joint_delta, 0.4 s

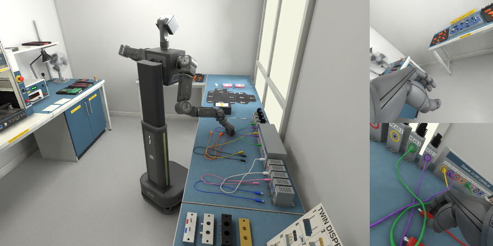R joints -35 12 27 103 -8 -53 69, 224 -491 812, 9 3 -100, 25 -97 -1, 9, tips 13 30 103, 20 51 105, 5 51 104, -8 34 51, -18 33 46. L joints 58 99 -88 113 39 -63 112, 360 559 1032, 8 -2 -100, -29 -96 0, 26, tips 13 -20 104, 20 -59 106, 5 -59 105, -8 -34 56, -18 -33 50. Torso joints 882. Base. Camera -1114 -1233 1698, 66 59 -46, 66 -75 -1

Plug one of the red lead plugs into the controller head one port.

R501500500499500501500491t502518493i499490497m499490496r500501496l500501498 L500500500500500500500501t500500500r500500500l500500500 B500500500
